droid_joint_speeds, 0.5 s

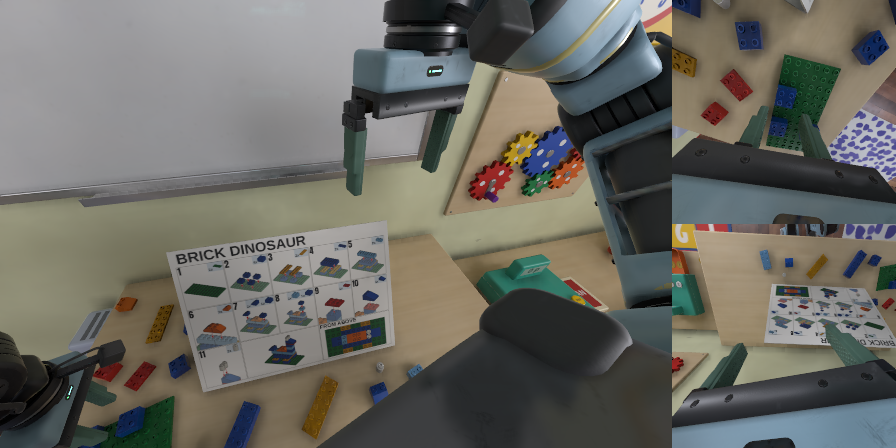R joints 141 48 -72 113 -57 115 -105, 368 -226 432, 0 0 -100, 0 100 0, 110. L joints 105 58 -95 118 -101 81 -33, 428 268 80, -1 0 -100, -100 6 1, 43. Torso joints 426. Base. Camera 178 -40 564, 67 -36 -65, -47 -88 0

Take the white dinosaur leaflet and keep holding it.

[0.00, 0.00, 0.00, 0.00, 0.00, 0.00, 0.00, 0.00, 0.00, 0.01, 0.00, 0.00, 0.00, 0.00, 0.00, 0.60, 0.000, -0.017, 0.057, 0.061]
